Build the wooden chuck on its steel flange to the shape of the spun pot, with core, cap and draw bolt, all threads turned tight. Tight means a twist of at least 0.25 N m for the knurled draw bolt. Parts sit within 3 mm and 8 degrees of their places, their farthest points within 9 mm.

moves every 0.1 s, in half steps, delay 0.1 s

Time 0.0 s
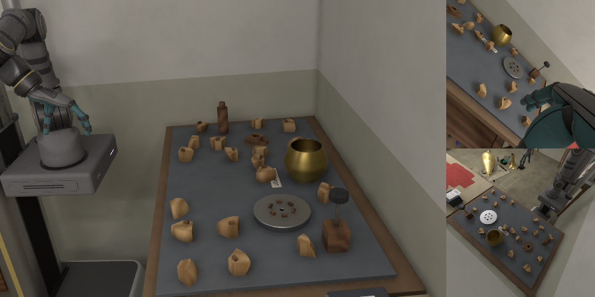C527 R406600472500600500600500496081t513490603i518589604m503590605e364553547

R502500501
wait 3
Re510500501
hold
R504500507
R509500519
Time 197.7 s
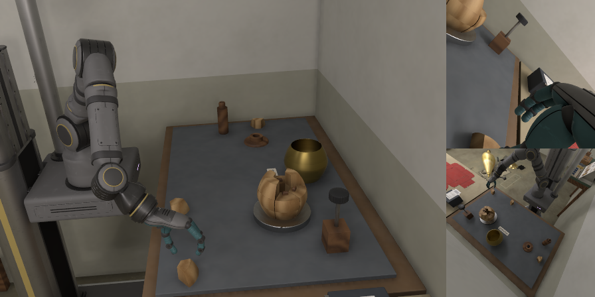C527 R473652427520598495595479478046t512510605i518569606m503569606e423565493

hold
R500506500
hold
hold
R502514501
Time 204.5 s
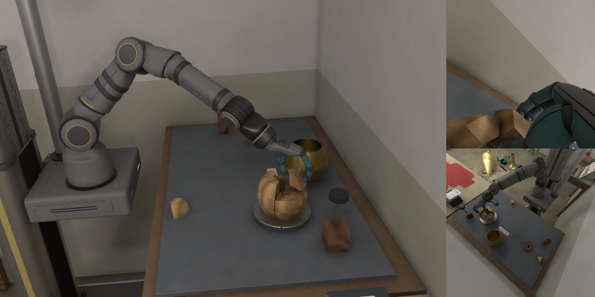C527 R539640475519598491591479464029t513518604i518560605m503560605e441572522

R500512500
R500512500
R500512500
R500512500
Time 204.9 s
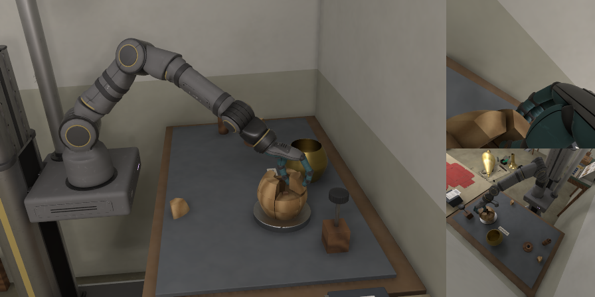C527 R539643475520598491591479464029t513518604i518560605m503560605e442572521

R500512500
R501510498
R500508500
hold
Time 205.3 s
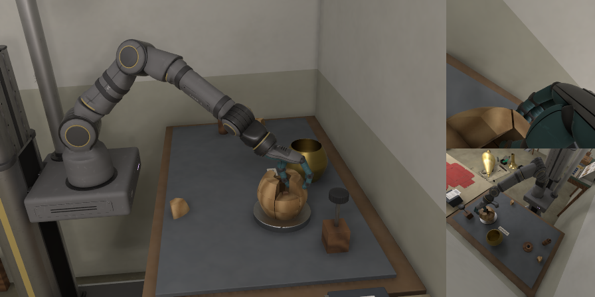C527 R539645475519598491591479464029t513518604i518560605m503560605e442573520

hold
R501502498
hold
Rt500510498i500493499m500496499
Rt500503500i500498500m500499500
R500500500t500499500i500501500m500501500
Rt500499500i500501500m500501500
Rt500498500i500502500m500502500
Rt500498500i500502500m500503500
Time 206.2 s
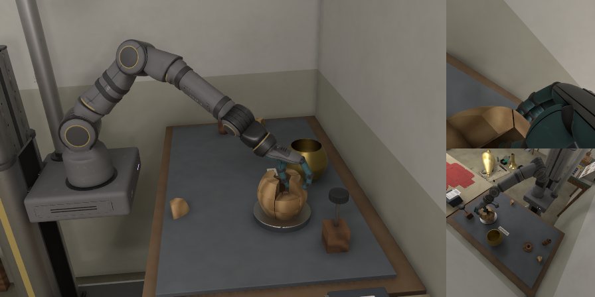C527 R539645475520598491591479464033t512516605i518562606m503561606e442573520

R501498498t500494500i500506500m500506500
R501492498t500494500i500506500m500507500
R501484498m500505500
R500464500
R499446502
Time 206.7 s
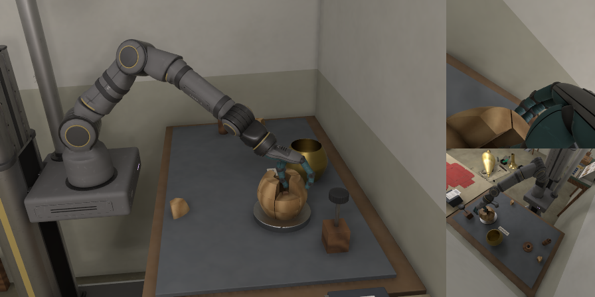C527 R539645475519598491591479464044t512511605i518567606m503567606e442573520

R500434508499496502500
R499434518499492502500
R495450538499484502500
R493466560498478501500
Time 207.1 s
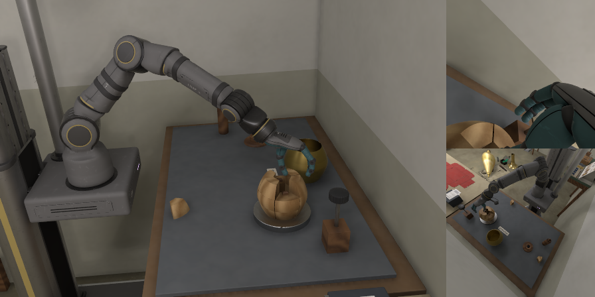C527 R539636476519598491591479465046t512510605i518568606m503569606e440571523

R490482585496468501500
R489492603496460501500
R489498613496456501500e464474502
R489498620496454501500
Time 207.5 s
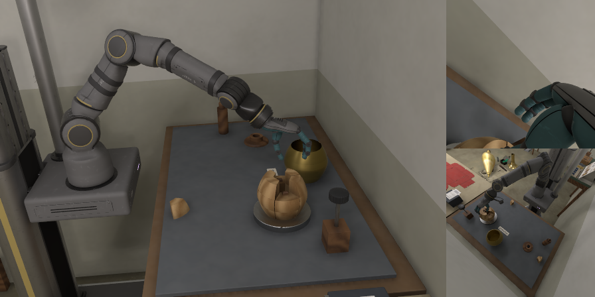C527 R538630489520598492596479482046t512510605i518568606m503569606e434566524

R488500623496452501500
R488498623496452501500
R486500621496452501500
R488498621494452500500
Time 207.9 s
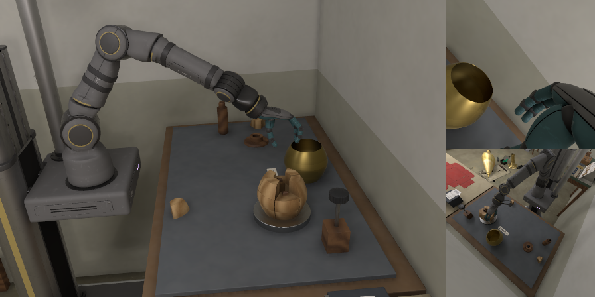C527 R536630507521598495598479506046t512510605i518568606m503569606e429563524

R488500621494452498500
R488500621496452499500
R486500621496452499500
R486498621497454497500
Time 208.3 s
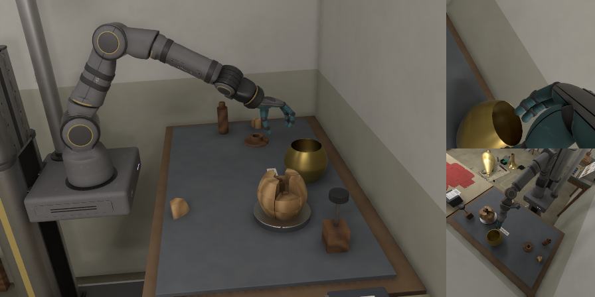C527 R534630530523597497591480537046t512510605i518568606m503569606e427562525

R486500623497454497500
R488500623497454497500e512510522
R488500621497452497500
R488498621497452497500
